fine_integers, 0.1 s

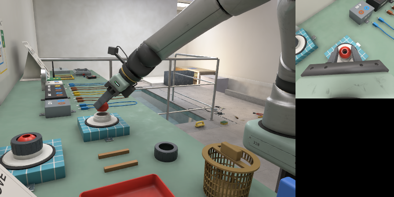R 570 -271 94, 56 -42 -72, -60 -80 0, 40. Camera 711 369 283, -41 -87 -26, -91 42 3
56986,-27085,9376,25681,-8660,10431,4025

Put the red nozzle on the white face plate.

57038,-27000,8376,25682,-8660,10432,3431
